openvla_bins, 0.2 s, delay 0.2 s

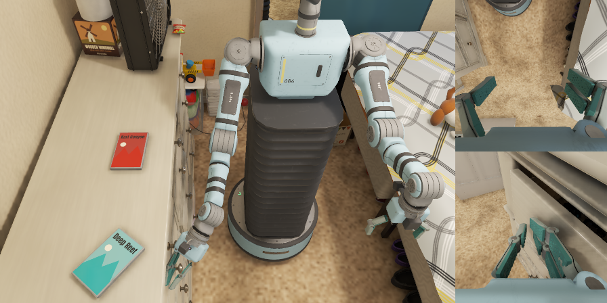R -169 384 1008, -52 85 0, -82 -50 28, 17. L 465 230 970, 1 65 76, 100 -1 0, 120. Camera 1087, -1 -65 -76

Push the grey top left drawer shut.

128 128 128 128 128 128 34 128 128 128 128 128 128 255
